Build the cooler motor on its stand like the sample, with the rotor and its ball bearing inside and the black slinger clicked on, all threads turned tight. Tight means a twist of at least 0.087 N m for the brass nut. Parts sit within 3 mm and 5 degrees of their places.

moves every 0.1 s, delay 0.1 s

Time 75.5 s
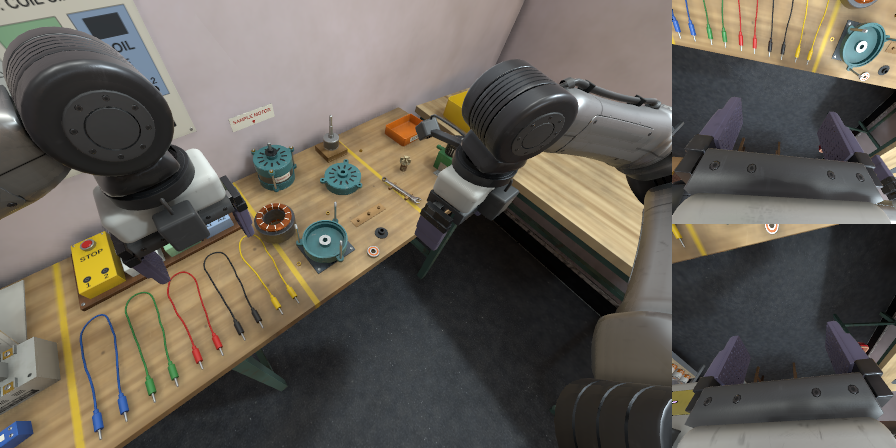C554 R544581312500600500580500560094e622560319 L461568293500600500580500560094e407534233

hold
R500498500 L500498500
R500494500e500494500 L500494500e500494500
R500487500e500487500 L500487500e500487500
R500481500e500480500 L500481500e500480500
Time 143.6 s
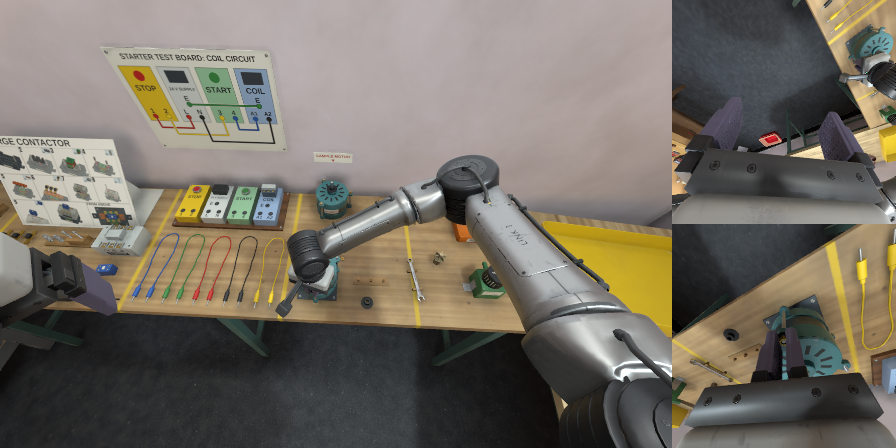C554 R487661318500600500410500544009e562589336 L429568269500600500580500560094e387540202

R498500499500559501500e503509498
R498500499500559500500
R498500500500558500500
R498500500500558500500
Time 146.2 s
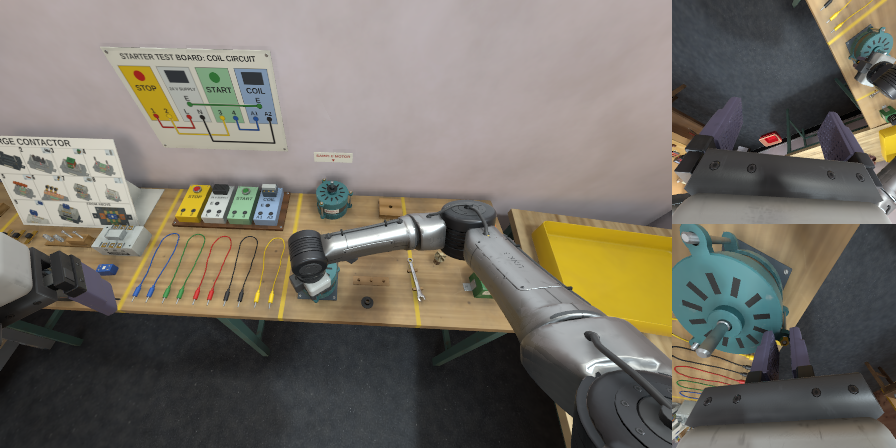C554 R487661318500600500554500416017e567610329 L429568269500600500580500560094e387540202

R500500500500454500500
R500500501500442501500
R500500500500442500500
R500500499500441500500e497486506
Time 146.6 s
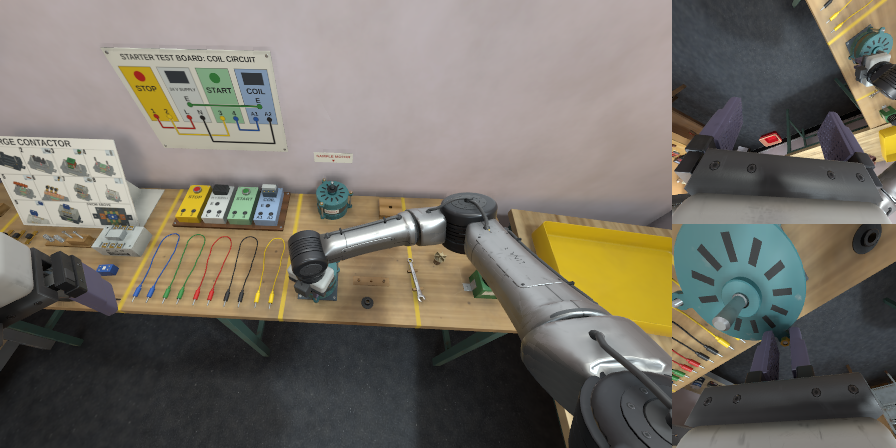C554 R487661318500600500593500462017e567606330 L429568269500600500580500560094e387540202

R499499500500441500500
R500500501500442500500
R501500500500442500500
R500500500500441500500e497489504
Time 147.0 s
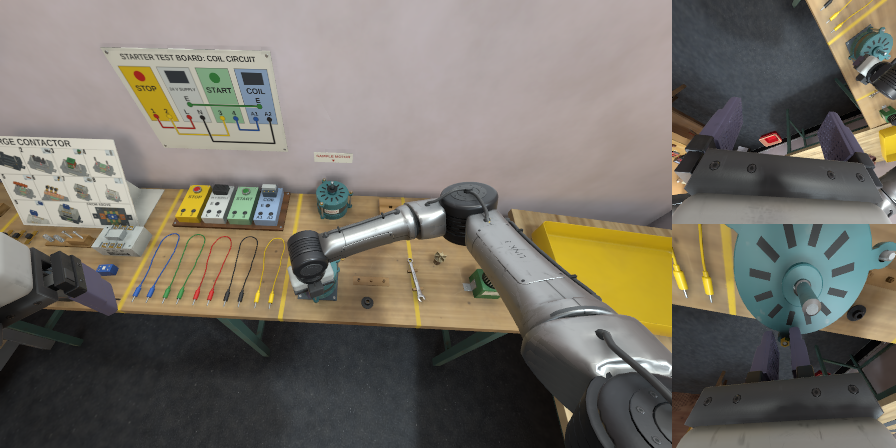C554 R487661318500600500590500543017e566601332 L429568269500600500580500560094e387540202

R500500500500441500500
R499500500500441500500
R500500500500442500500e496487504
R500500500500442500500
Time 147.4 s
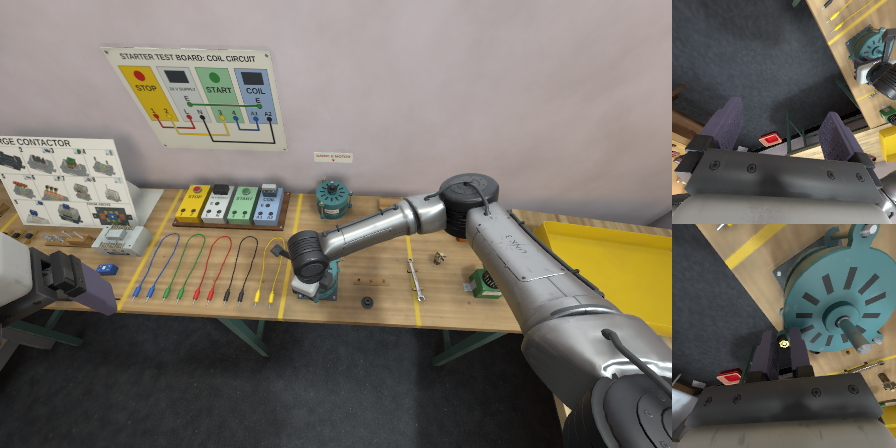C554 R487661318500600500529500596017e565597334 L429568269500600500580500560094e387540202

R500499501500442500500
R500500500500441500500
R500500499500441500500
R500500500500441500500e495487503
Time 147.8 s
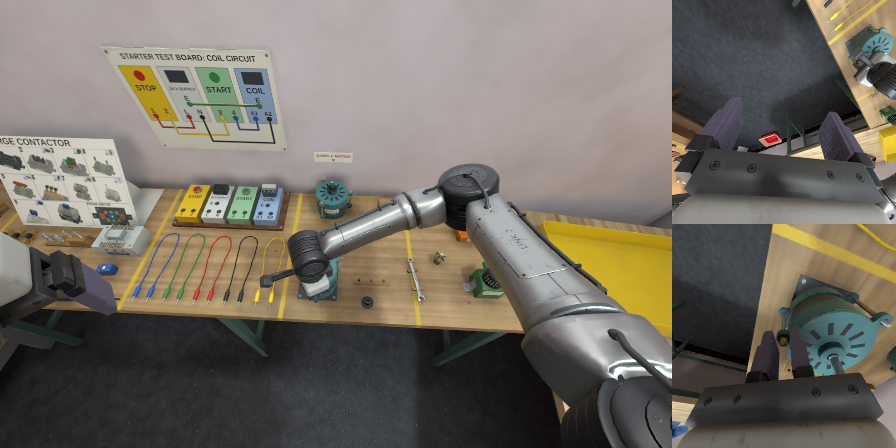C554 R487661318500600500449500586017e563592335 L429568269500600500580500560094e387540202

R500500500500441500500
R500500500500442500500
R500500499500442500500
R500499500500441500500
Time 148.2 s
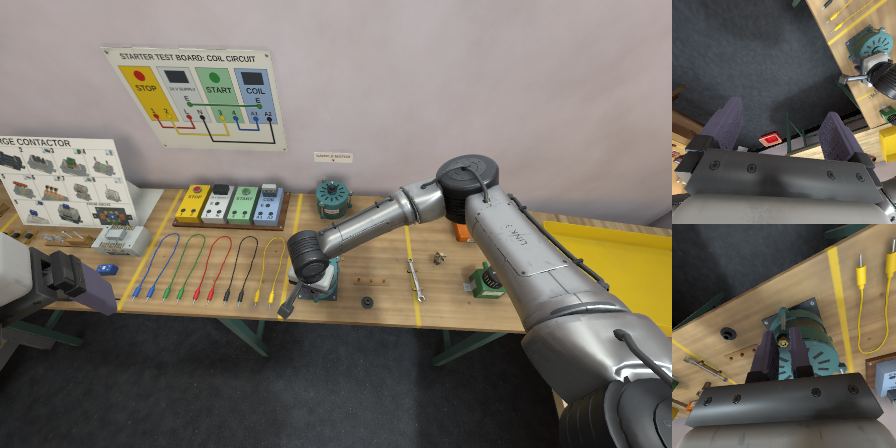C554 R487661317500600500402500520017e562588336 L429568269500600500580500560094e387540202

R500500501500441500500e496489502
R500500500500442500500
R500500500500443500483
R500500500500451500500
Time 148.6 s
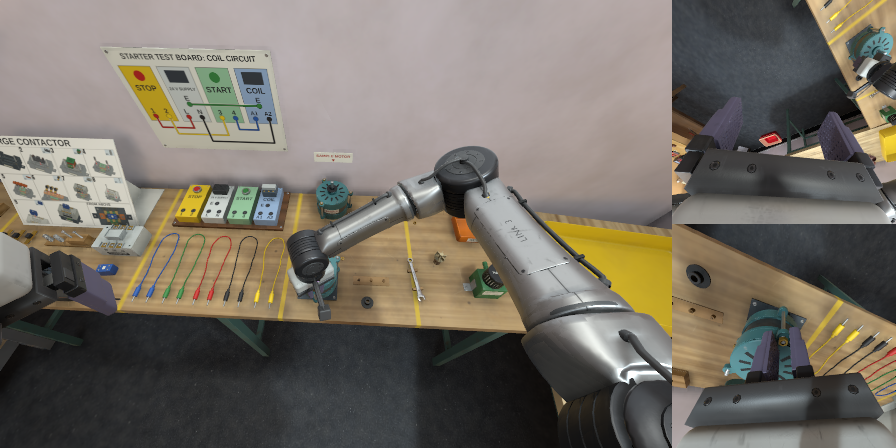C554 R487661318500600500419500441017e560584337 L429568269500600500580500560094e387540202

R500500500500461500500
R500500500500478500500
R500500499500491500500
hold
